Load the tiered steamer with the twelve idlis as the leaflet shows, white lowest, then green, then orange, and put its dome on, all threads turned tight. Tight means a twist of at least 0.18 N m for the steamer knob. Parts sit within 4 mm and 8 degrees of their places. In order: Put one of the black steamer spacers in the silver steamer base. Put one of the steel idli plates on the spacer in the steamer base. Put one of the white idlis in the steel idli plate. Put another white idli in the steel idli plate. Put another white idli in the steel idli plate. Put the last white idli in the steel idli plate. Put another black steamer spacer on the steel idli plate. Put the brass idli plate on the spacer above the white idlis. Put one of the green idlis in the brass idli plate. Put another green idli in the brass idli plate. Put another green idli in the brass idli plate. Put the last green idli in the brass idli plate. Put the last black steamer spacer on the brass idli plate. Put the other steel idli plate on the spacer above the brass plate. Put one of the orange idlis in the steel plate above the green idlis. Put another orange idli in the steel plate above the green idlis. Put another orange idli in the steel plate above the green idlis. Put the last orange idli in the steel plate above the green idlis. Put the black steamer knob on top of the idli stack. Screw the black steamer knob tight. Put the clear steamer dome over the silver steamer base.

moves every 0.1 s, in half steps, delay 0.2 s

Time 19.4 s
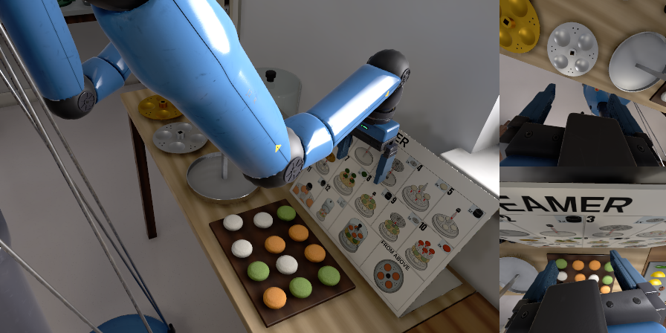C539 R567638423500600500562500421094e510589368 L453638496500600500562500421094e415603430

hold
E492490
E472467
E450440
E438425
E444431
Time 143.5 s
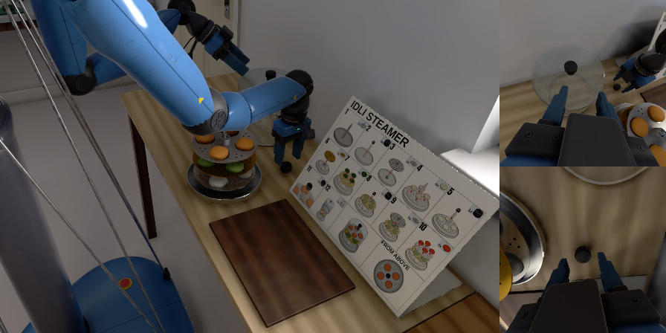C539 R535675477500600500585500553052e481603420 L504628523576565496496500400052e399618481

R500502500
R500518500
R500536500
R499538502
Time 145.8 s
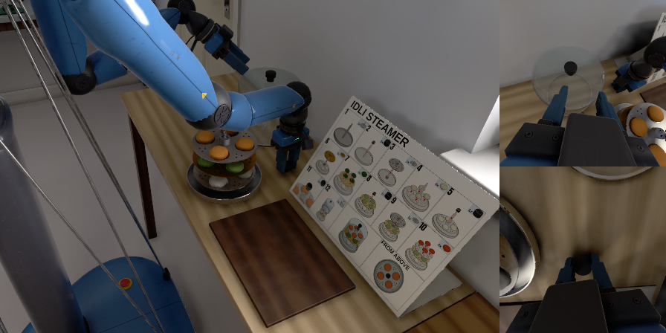C539 R535682477500600500584500554031e483600422 L504626523576565496496500400052e399617481

R500452500e498462499 L500452500e502460501
R500458500e500460500 L500460500e500460500
R500468500e502458501 L500470500e495460497
R500484500e503466504 L500482500e495470496
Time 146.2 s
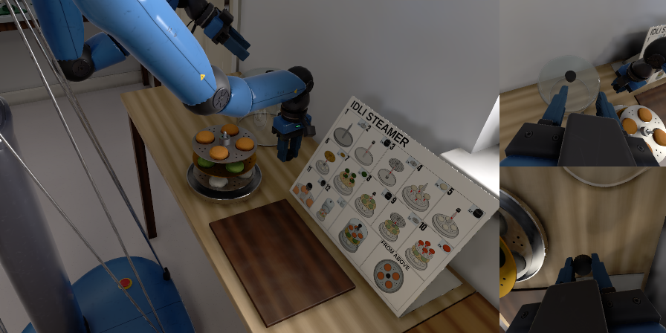C539 R535671477500600500584500554031e482589421 L504615523576565497496500400052e400605481

hold
hold
hold
hold
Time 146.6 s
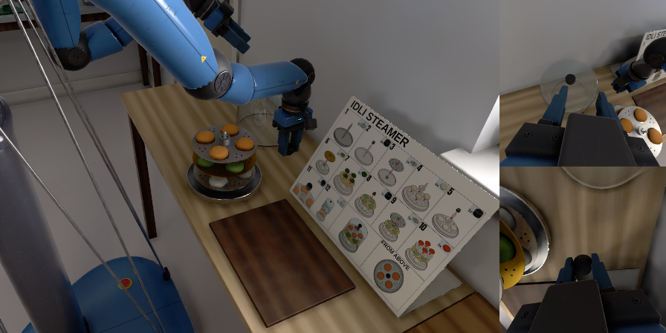C539 R535668477500600500584500554031e483584422 L504612523576565496496500400052e399601481

R490480497
R476460495501500498500
R462442490
R454430489503500499500
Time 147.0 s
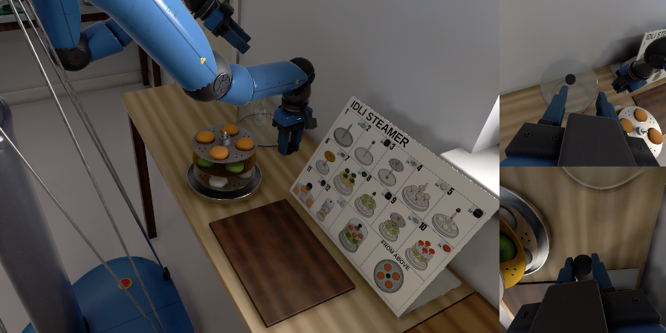C539 R535666477500600500584500554031e482586421 L504612523576565496496500400052e399602481

R448426488
R444428486
R438434485
R430442484
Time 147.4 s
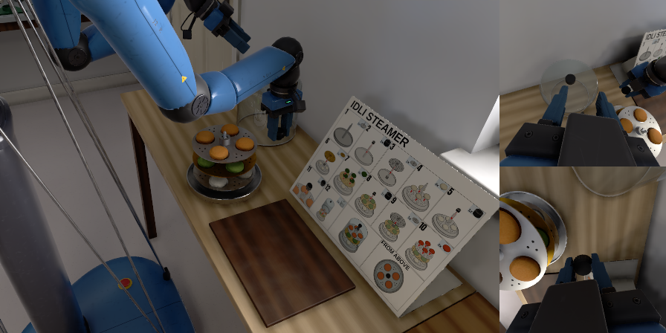C539 R525652475502600502584498553031e472593413 L504612523576565496496500400052e399602481

R420458481
R414474480
R414494480
R420510481496502503500
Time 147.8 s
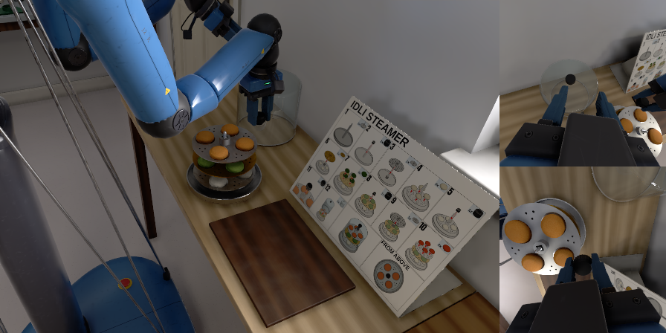C539 R510639471501600502584498554031e463597407 L504612523576565496496500400052e399602481

R439518484 L500500500
R459516489
R480508495
R494502499
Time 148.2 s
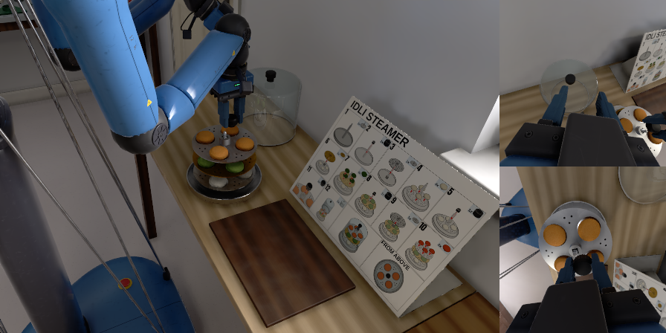C539 R493641466501600500585499553031e454600398 L504612523576565496496500400052e399602481

hold
hold
hold
R500504500
R500508500
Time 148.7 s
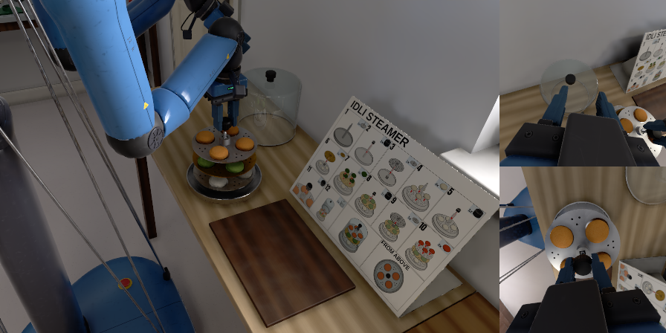C539 R491642466500600500585500553031e454600397 L504612523576565496496500400052e399602481

R498510499
R500510500
R500510500
R501510498
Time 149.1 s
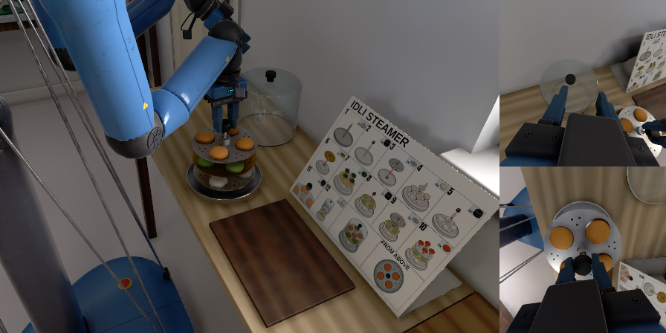C539 R491643466500600500585500553031e454600397 L504612523576565496496500400052e399602481

R498512499
R500510500
R500510500
hold
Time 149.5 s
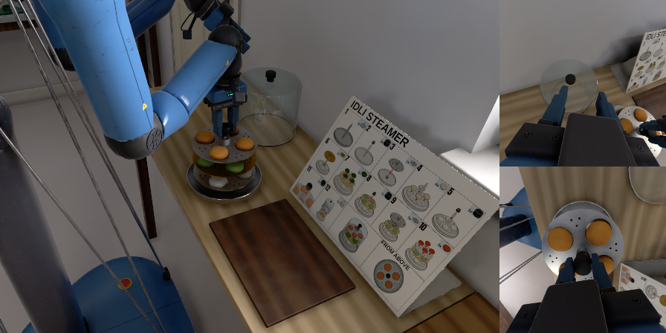C539 R491646466500600500585500553031e453600397 L504612523576565496496500400052e399602481

hold
R500502500500544500500
R500502500500588500500
R500502500500604500500
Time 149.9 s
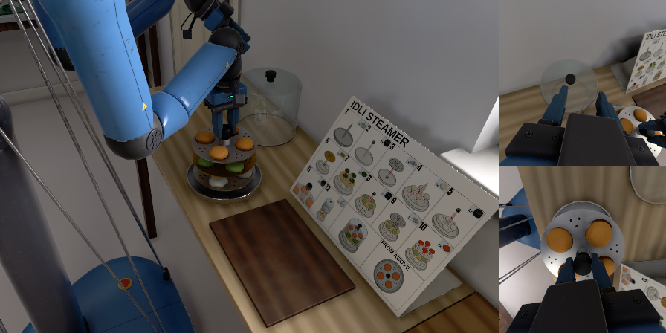C539 R491647466500600500587500549031e453601396 L504612523576565496496500400052e399602481

R500502500500606500500
R500504500500604500500
R500504500500606500500
R500504500500606500500
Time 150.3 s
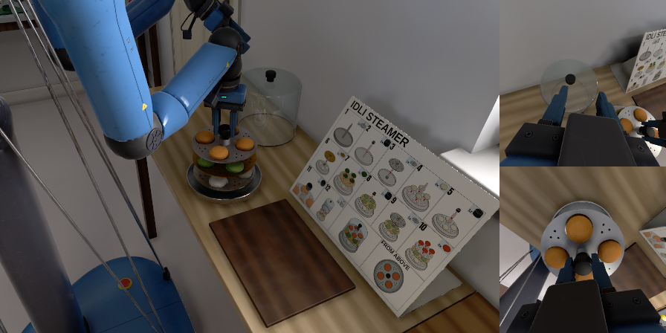C539 R491647466500600500594500465031e453600396 L504612523576565496496500400052e399602481

R500504500500606500500
R500504500500606500500
R500504500500606500500
R500504500500606500500
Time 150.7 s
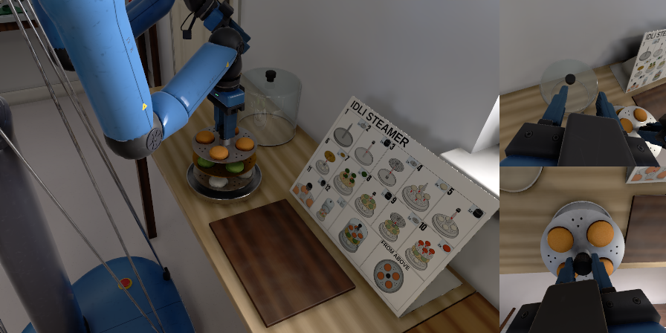C539 R491647466500600500549500413031e454600397 L504612523576565496496500400052e399602481

R500504500500604500500
R500504500500606500500
R500504500500606500500
R500504500500606500500
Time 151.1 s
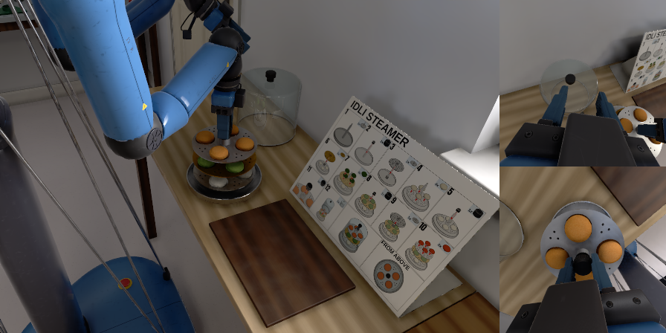C539 R491647466500600500463500407031e454600397 L504612523576565496496500400052e399602481

R500504500500606500500
R500504500500604500500
R500504500500604500500
R500504500500606500500
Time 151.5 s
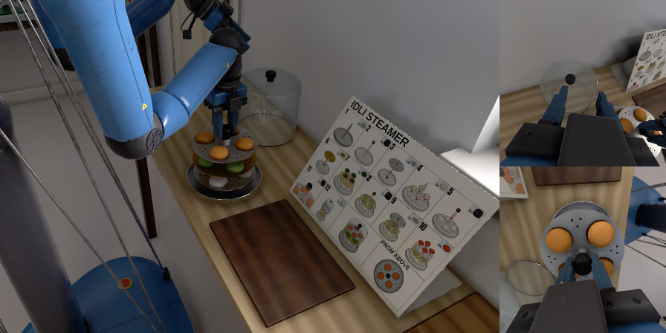C539 R491647466500600500412500453031e454600397 L504612523576565496496500400052e399602481

R500504500500600500500
R500504500500562500500
R500504500500522500500
hold
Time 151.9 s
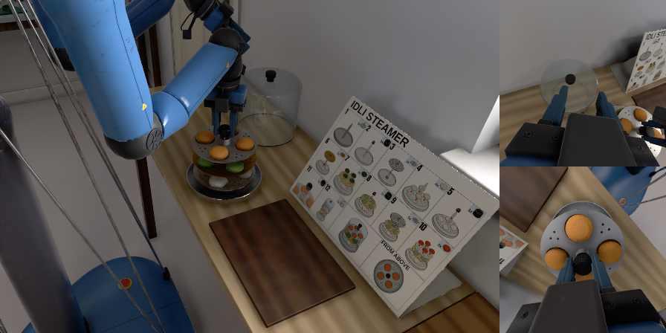C539 R491647466500600500403500524031e454600397 L504612523576565496496500400052e399602481

hold
R500500500
hold
hold
hold
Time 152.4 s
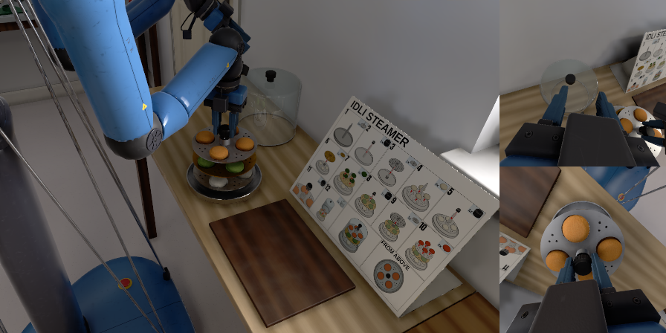C539 R491647466500600500404500528031e454601396 L504612523576565496496500400052e399602481

R500500500500500500512
hold
hold
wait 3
R500500500500496500500
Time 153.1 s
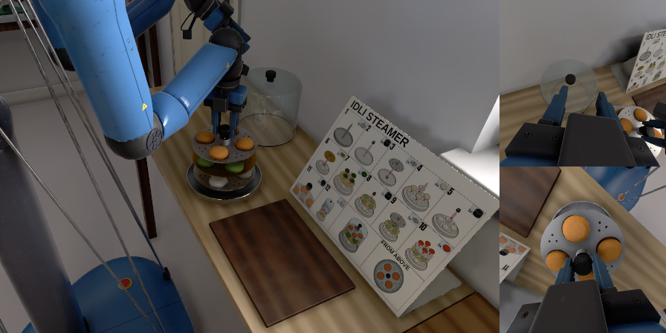C539 R491647466500600500404500528041e453601396 L504612523576565496496500400052e399602481

R500500500500462500500
R499500502500420500500
R499500502500396500500
R500500500500392500500
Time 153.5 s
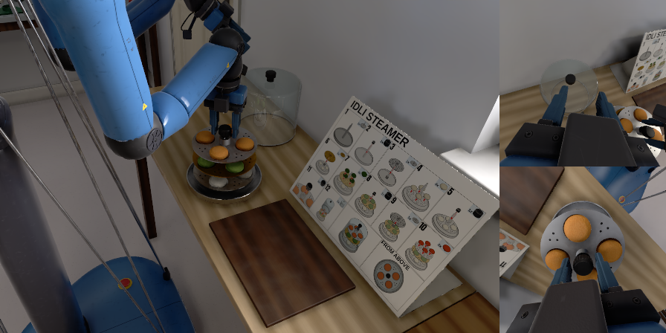C539 R491647466500600500400500508043e454600397 L504612523576565496496500400052e399602481

R500500500500392500500
R500498500500390500500
R500498500500390500500
R500498500500392500500
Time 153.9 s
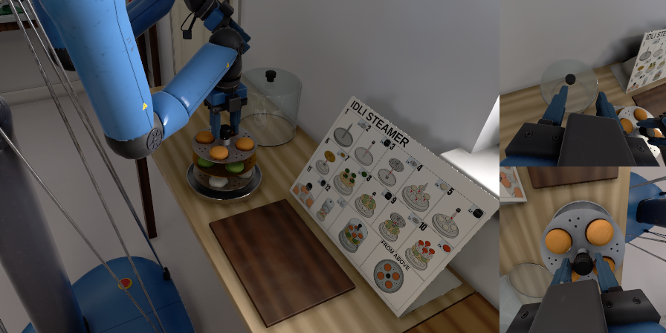C539 R491647466500600500419500441043e454600397 L504612523576565496496500400052e399602481

R500498500500392500500
R498498499500392500500
R499500497500390500500
R501500498500390500500
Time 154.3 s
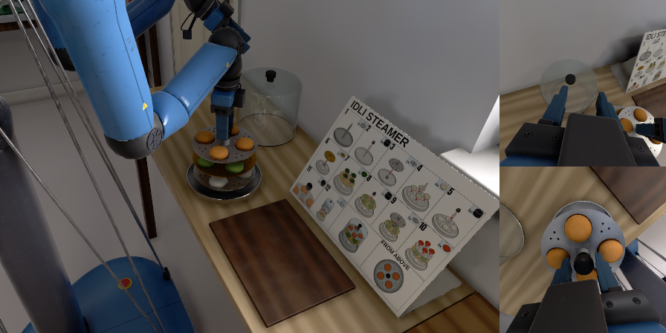C539 R491647466500600500500500400043e453600397 L504612523576565496496500400052e399602481

R500500500500392500500
R500500500500392500500
R500500500500390500500
R500500500500390500500
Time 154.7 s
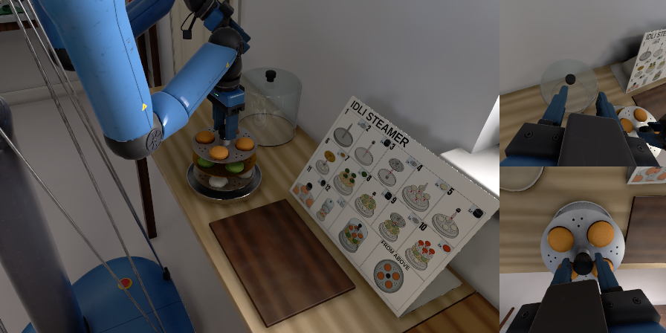C539 R491647466500600500566500425043e453601396 L504612523576565496496500400052e399602481

R500500500500392500500
R500500500500392500500
R500500500500392500500
R500498500500390500500
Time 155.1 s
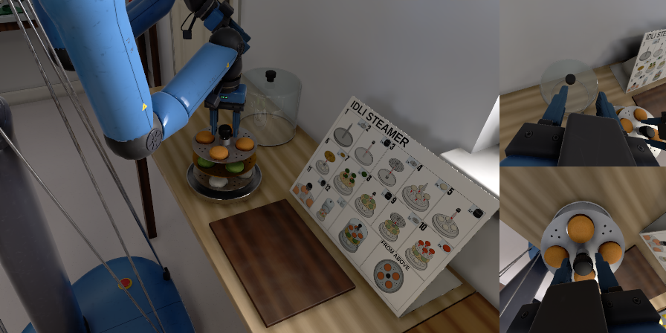C539 R491647466500600501600500508043e454601396 L504612523576565496496500400052e399602481

R500498500500390500500
R500500500501392498500
R498500499501392498500
R498500499500390500500
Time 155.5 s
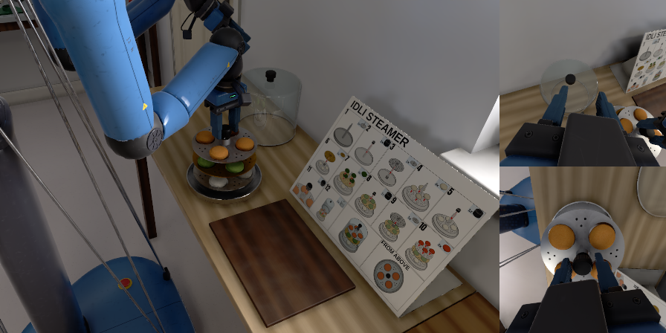C539 R491647466499600500569500572043e454600397 L504612523576565496496500400052e399602481

R500500500500390500500
R500500500500392500500
R500498500500392500500
R500498500500394500477
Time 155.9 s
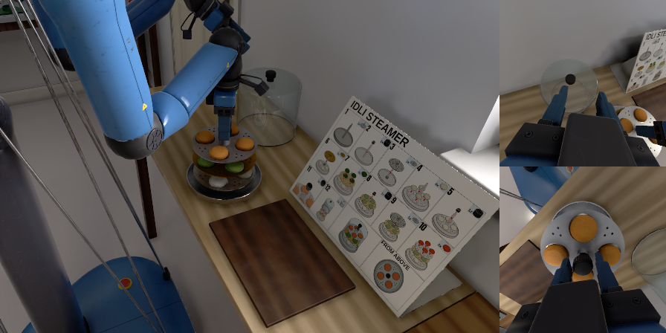C539 R491647466500600500493500600043e454600397 L504612523576565496496500400052e399602481

R500500500501428498500
R500500500501472498500
R500500500500494500500
hold
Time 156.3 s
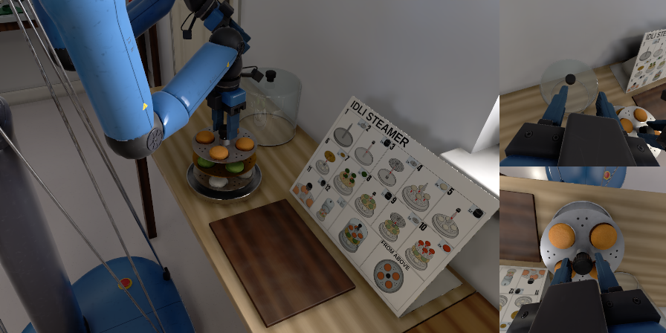C539 R491647466500600500428500570041e453601396 L504612523576565496496500400052e399602481

hold
R498500499500504500500
R498500499500538500500
R498500499500582500500
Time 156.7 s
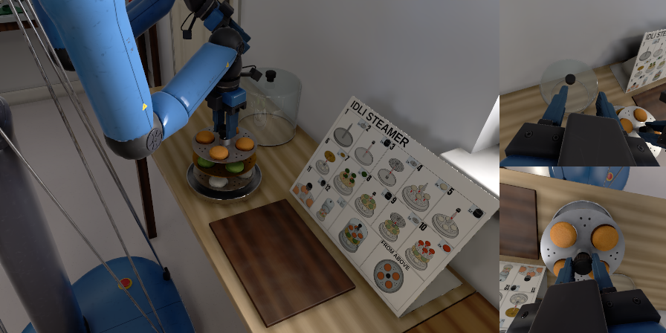C539 R491647466500600500428500570033e453601396 L504612523576565496496500400052e399602481

R498500499500604500500
R499502502500608500500
R499502502500608500500
R499502502502610501500
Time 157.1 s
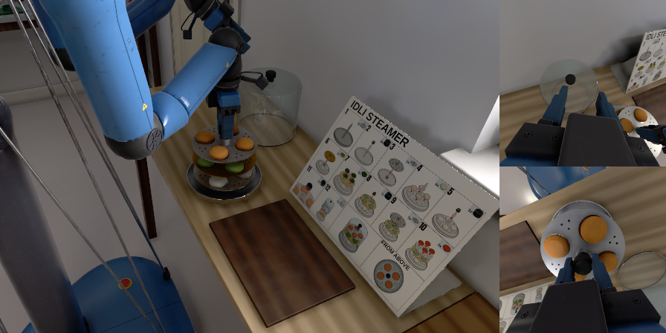C539 R491647466500600500491500600033e453600397 L504612523576565496496500400052e399602481

R499502502502610501500
R499502502500610500500
R499502502500608500500
R499502502502608501500
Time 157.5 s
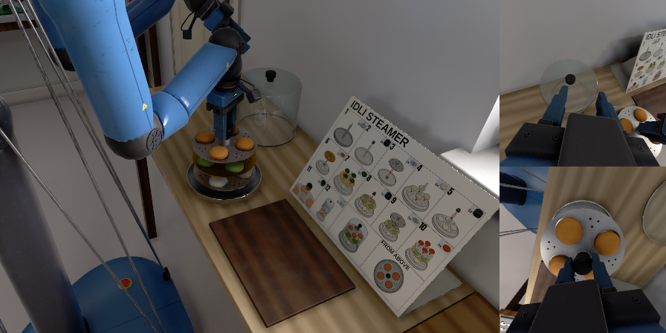C539 R491647466500600500559500580033e453600397 L504612523576565496496500400052e399602481

R499502502502610501500
R499502502500610500500
R499502502500608500500
R499502502500608500500
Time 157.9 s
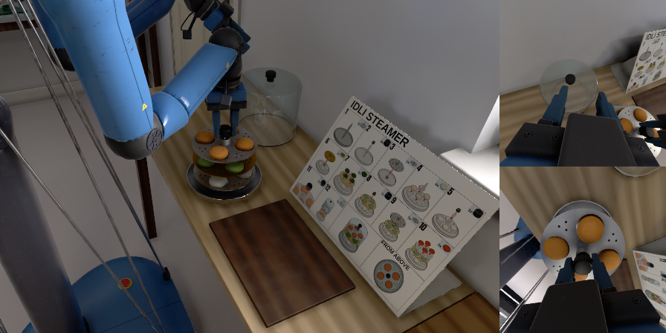C539 R491647466500600500599500511033e454600397 L504612523576565496496500400052e399602481

R499502502500610500500
R499502502500610500500
R499502502500608500500
R501502503500608500500
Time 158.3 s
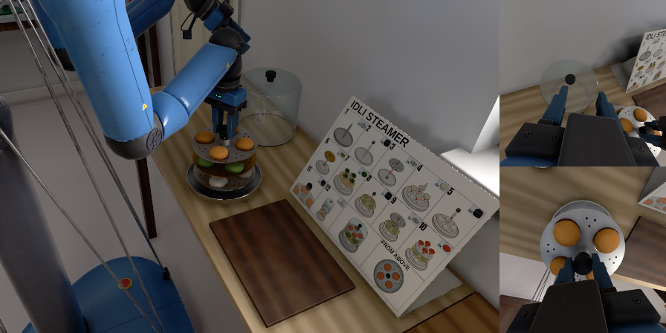C539 R491647466500600500568500427033e454600397 L504612523576565496496500400052e399602481

R501502503500610500500
R502502501500610500500
R500502500500610500500
R500502500500610500500
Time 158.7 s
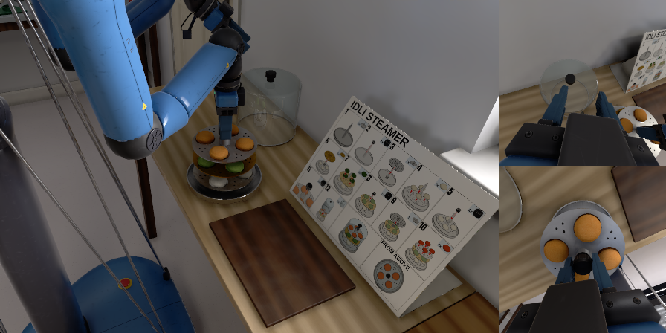C539 R491647466500600500492500400033e454600397 L504612523576565496496500400052e399602481

R500502500500608500500
R500502500500608500500
R500502500500610500500
R500502500500610500500
